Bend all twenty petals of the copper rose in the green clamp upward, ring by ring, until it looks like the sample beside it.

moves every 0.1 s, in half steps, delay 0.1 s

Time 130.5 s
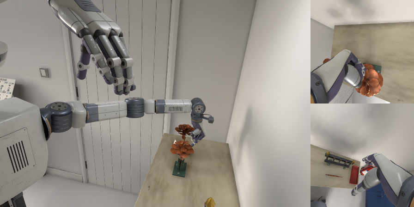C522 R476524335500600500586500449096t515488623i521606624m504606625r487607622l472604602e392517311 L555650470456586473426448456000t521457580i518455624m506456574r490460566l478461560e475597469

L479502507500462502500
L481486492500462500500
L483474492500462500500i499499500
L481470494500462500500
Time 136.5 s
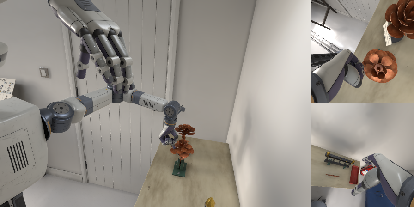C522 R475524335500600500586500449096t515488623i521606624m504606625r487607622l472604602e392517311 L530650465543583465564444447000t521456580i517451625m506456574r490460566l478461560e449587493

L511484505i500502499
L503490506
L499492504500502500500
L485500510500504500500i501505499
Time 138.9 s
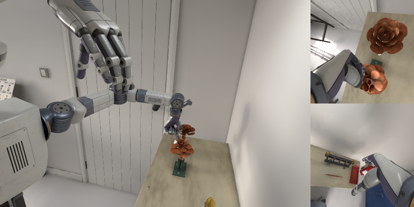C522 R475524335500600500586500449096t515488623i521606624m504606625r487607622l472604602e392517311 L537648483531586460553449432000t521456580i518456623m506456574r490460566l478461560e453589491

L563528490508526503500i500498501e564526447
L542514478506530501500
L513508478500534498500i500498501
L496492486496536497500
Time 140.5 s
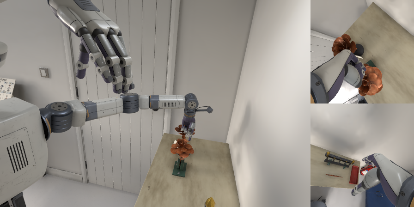C522 R475524335500600500586500449096t515488623i521606624m504606625r487607622l472604602e392517311 L553648478483587454471451418000t521456580i518454623m506456574r490460566l478461560e470595475

L512528442491536505500i500498501
L495514460491536505500
L485506482492536503500
L484492498496536501500
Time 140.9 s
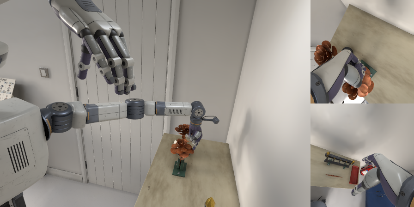C522 R476524335500600500586500449096t515488623i521606624m504606625r487607622l472604602e392517311 L556654467468584456452446431000t521456580i518453624m506456574r490460566l478461560e476598467

L488472500498536500500
L490462497498538502500
L486464500500538502500
L488472500500538500500i500502499
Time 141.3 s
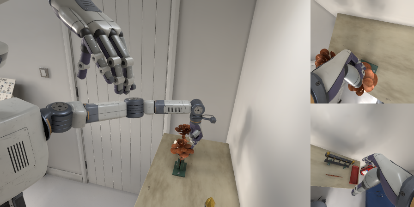C522 R476524335500600500586500449096t515488623i521606624m504606625r487607622l472604602e392517311 L553650467456583464436444448000t521456580i517450625m506456574r490460566l478461560e475597469

L492480501500538500500i500503499
L500488500500538500500
L504492499500538500500
L510502485500538498500e514490484
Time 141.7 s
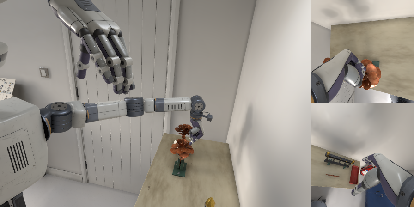C522 R475524335500600500586500449096t515488623i521606624m504606625r487607622l472604602e392517311 L551645468448583478424444467000t521456580i517452625m506456574r490460566l478461560e476596468

L519514461501538496500e517498476
L511526444500536500500
L482540438499534510500i500499500
L457540451500534516500
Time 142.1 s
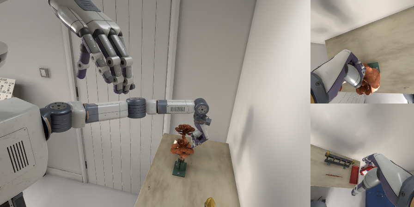C522 R475524335500600500586500449096t515488623i521606624m504606625r487607622l472604602e392517311 L554648461445583493418444489000t521456580i517453624m506456574r490460566l478461560e479596464

L448528473500534518500
L457514494500534514500i500498501
L477508507499536506500i500498501
L491494511498538500500
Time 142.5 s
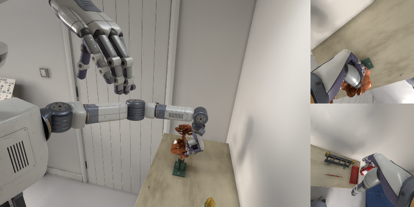C522 R476524335500600500586500449096t515488623i521606624m504606625r487607622l472604602e392517311 L544654455436576509424435509000t521456580i518454624m506456574r490460566l478461560e477599466

L495472509500538500500
L495460509500538500500
L495462511500536500500
L497472510500536498500i500502499
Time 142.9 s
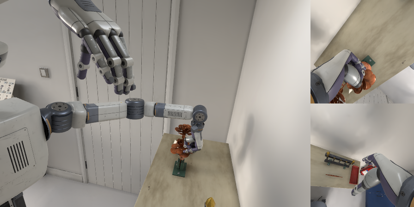C522 R476524335500600500586500449096t515488623i521606624m504606625r487607622l472604602e392517311 L543650458441576526430435530000t521456580i518450625m506456574r490460566l478461560e476598468

L501484506500538498500
L502492500500538500500i500503499
L501494496500538502500i499500500
L510490481500538500500i499501500
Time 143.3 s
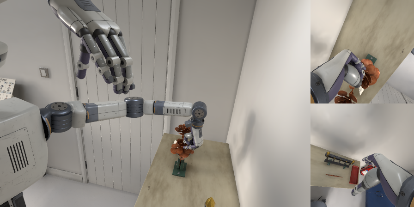C522 R475524335500600500586500449096t515488623i521606624m504606625r487607622l472604602e392517311 L543646460451577541441436548000t521456580i517450625m506456574r490460566l478461560e475597469

L524484456498538498500i500504499
L526484452498530498500i500504499
L516492472i500502499
hold
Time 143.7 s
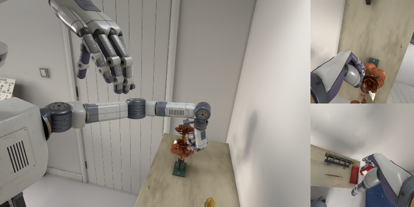C522 R475524335500600500586500449096t515488623i521606624m504606625r487607622l472604602e392517311 L547643453463577552455437563000t521456580i517452625m506456574r490460566l478461560e479596464

hold
hold
L498500500i500498501
L494504497500502502500
